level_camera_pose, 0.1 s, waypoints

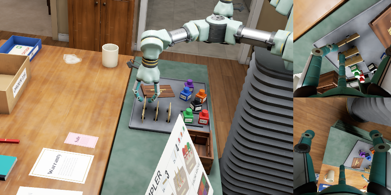R 402 615 1499, 0 100 0, -25 0 -97, 142, tips 0 -82 147, 71 41 147, -71 41 147. L 70 755 1107, 0 100 0, 9 0 100, 85, tips 0 112 126, 17 -10 147, -17 -10 147. Base. Camera 1635, 5 56 82, 100 -10 0
R601654625500600500475500403142t500500500i500500500m500500500 L517689527500600500509500600085t500500500i500500500m500500500 B500500500

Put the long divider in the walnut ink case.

R600654625500600500475500403142 L517697527500600500509500600084t500500501i500500501m500500501 B501500500
